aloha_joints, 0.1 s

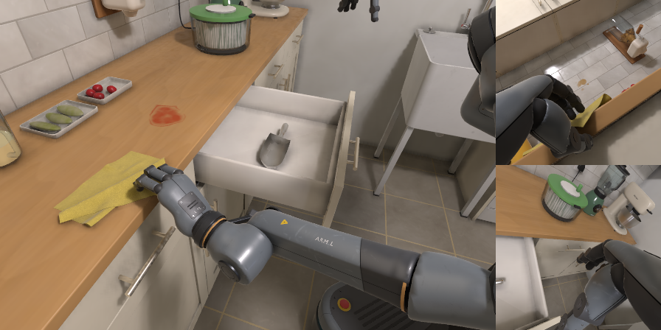R joints 84 45 -54 101 -119 95 -112, 530 17 393, 0 0 -100, 100 0 0, 96, tips 17 -13 122, 29 106 124, 6 107 125, -18 107 121. L joints -48 30 21 106 49 28 -4, 318 641 157, 78 38 -49, -43 -23 -87, 35, tips 17 -21 124, 26 -73 124, 6 -72 125, -15 -73 121. Torso joints 671. Camera -120 679 570, 68 -36 -64, -44 -90 3
[-0.841, 0.530, 0.359, 1.844, 0.861, 0.485, -0.066, 0.36, 0.017, -0.021, 0.124, 0.026, -0.073, 0.124, 0.006, -0.072, 0.125, -0.015, -0.073, 0.121, 1.470, 0.783, -0.937, 1.770, -2.074, 1.660, -1.961, 1.00, 0.017, -0.013, 0.122, 0.029, 0.106, 0.124, 0.006, 0.107, 0.125, -0.018, 0.107, 0.121, 0.671]

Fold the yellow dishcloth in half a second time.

[-0.849, 0.524, 0.365, 1.858, 0.861, 0.478, -0.067, 0.27, 0.017, -0.027, 0.124, 0.026, -0.069, 0.124, 0.006, -0.067, 0.125, -0.015, -0.068, 0.121, 1.470, 0.784, -0.937, 1.771, -2.073, 1.660, -1.961, 1.00, 0.017, -0.013, 0.122, 0.029, 0.106, 0.124, 0.006, 0.107, 0.125, -0.018, 0.107, 0.121, 0.671]
